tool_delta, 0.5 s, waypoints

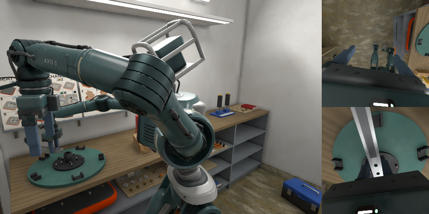R -615 533 1045, 0 100 1, 20 -1 98, 30. L -292 206 456, 0 100 0, -26 0 97, 110. Base. Camera 1408, 0 25 97, 100 -1 0

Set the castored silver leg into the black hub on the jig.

R499507524500501509470 L500500500 B500500500
